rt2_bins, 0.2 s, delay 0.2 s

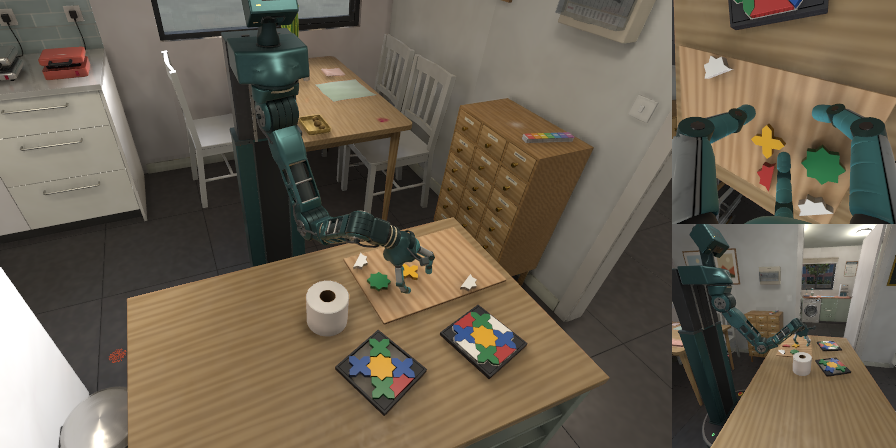R 531 248 77, 12 38 -92, -23 -89 -39, 76, tips 0 -46 153, 40 23 153, -40 23 152. Base. Camera 1186 -248 908, -72 29 -64, 35 94 3

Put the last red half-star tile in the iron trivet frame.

0 92 137 121 124 129 150 123 128 128 128 128 128 128 128 128 128 128 128 128
